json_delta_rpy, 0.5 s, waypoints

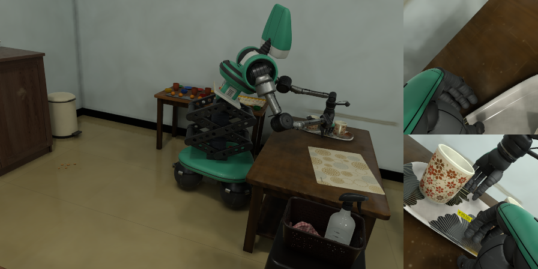R 649 -31 485, 17 31 -94, 46 82 35, 28, tips 15 26 124, 21 69 125, 4 69 125, -12 69 121, -27 71 109. L 746 141 483, -16 -28 -95, -46 -83 32, 28, tips 15 -25 124, 21 -67 125, 4 -69 125, -13 -70 122, -27 -71 109. Base. Camera -164 -1909 1183, 1 93 -38, 100 2 8

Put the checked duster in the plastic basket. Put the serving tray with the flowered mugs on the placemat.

{"right": {"position": {"x": 3.0, "y": 4.4, "z": -0.1}, "rotation": {"roll": -0.1, "pitch": 0.2, "yaw": 0.0}, "grip": 0.10, "thumb": {"thumb_x": 1.5, "thumb_y": 17.0, "thumb_z": -4.0}, "index": {"index_x": 0.0, "index_y": -10.3, "index_z": -2.5}, "middle": {"middle_x": 0.0, "middle_y": -5.2, "middle_z": -1.1}, "ring": {"ring_x": 0.0, "ring_y": -4.3, "ring_z": 0.0}, "little": {"little_x": 0.0, "little_y": -5.3, "little_z": 0.0}}, "left": {"position": {"x": -3.0, "y": -5.3, "z": -1.2}, "rotation": {"roll": -0.1, "pitch": 0.4, "yaw": 0.0}, "grip": 0.08, "thumb": {"thumb_x": 1.6, "thumb_y": -19.3, "thumb_z": -5.1}, "index": {"index_x": -0.2, "index_y": 8.5, "index_z": -1.8}, "middle": {"middle_x": 0.0, "middle_y": 5.4, "middle_z": -1.5}, "ring": {"ring_x": 0.0, "ring_y": 5.5, "ring_z": 0.0}, "little": {"little_x": 0.0, "little_y": 5.5, "little_z": 0.0}}, "base": {"forward": 0.1, "left": 0.0, "turn_left": 0.0}}
